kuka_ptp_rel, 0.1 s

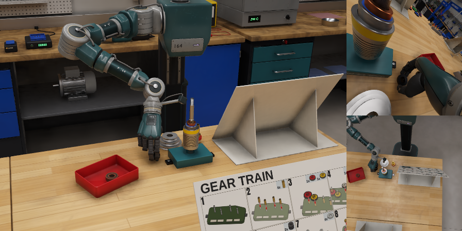R joints 88 54 -119 117 32 -66 103, 507 -194 875, 1 0 -100, 96 -29 1, 32, tips 15 21 125, 24 68 125, 6 68 125, -10 40 66, -21 39 59. Torso joints 737. Base. Camera 1736 -421 1583, -89 21 -41, 22 97 1

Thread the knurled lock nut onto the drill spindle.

GRIP(15.2)
SET_thumb({thumb_x 0.1, thumb_y 2.3, thumb_z -0.5})
SET_index({index_x 0.0, index_y -1.2, index_z -0.3})
SET_middle({middle_x 0.0, middle_y -1.0, middle_z 0.4})
SET_little({little_x 1.0, little_y 0.0, little_z -0.2})
